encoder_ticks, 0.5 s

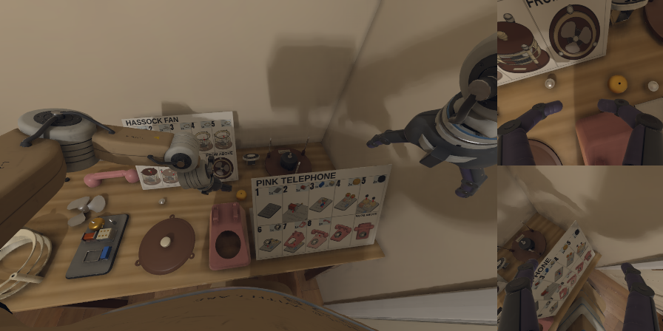R joints 155 17 -114 138 -77 28 -31, 323 -270 1220, 37 -37 -85, -71 -71 0, 126, tips 0 -74 146, 0 74 147. L joints 80 20 -108 96 -62 -35 -109, 444 166 891, 40 0 -91, -3 -100 -1, 49, tips 0 33 131, 0 -32 132. Torso joints 596. Base. Camera 94 7 1461, 64 6 -77, 9 -100 0
3811,2247,755,3613,1173,2366,1699,126,0,-74,146,0,74,147,2957,2278,821,3143,1341,1650,805,49,0,33,131,0,-32,132,596,0,0,2048

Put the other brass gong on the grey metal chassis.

3812,2247,755,3613,1174,2366,1699,126,0,-74,146,0,74,147,2950,2099,829,2910,1386,1744,672,49,0,33,131,0,-32,132,596,0,0,2048
